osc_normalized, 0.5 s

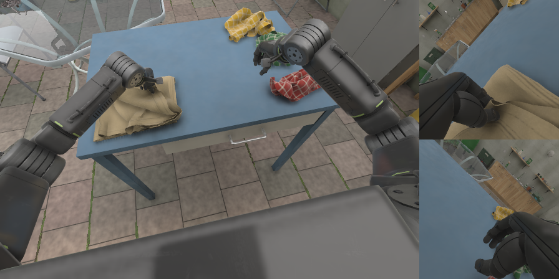R 570 -275 933, 17 1 -98, 98 8 17, 26, tips 12 20 104, 18 59 105, 3 59 105, -11 59 102, -23 61 91. L 639 87 842, 4 0 -100, -98 17 -4, 0, tips 13 -33 105, 18 -44 106, 3 -40 106, -11 -38 103, -23 -40 92. Base. Head -12 60. Camera 119 -15 1330, 49 -10 -87, -21 -98 0

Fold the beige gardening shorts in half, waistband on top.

[0.000, 0.000, 0.000, 0.000, 0.000, 0.000, 0.35, 0.000, 0.000, 0.000, 0.000, 0.000, 0.000, 0.000, 0.000, 0.000, 0.000, 0.000, 0.000, 0.000, 0.000, 0.000, -0.031, 0.018, 0.082, -0.005, -0.043, -0.010, 1.00, 0.000, 0.000, 0.000, 0.000, 0.000, 0.000, 0.000, 0.000, 0.000, 0.000, 0.000, 0.000, 0.000, 0.000, 0.000, 0.000, 0.000, 0.000, 0.000, 0.000]
